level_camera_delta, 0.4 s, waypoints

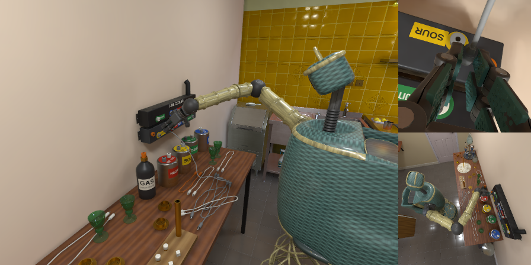R -199 434 1237, -67 66 33, -43 0 -90, 15. Base. Camera 804, 0 35 94, 100 -1 0

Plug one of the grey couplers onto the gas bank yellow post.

R494543518500502501485 B500500500
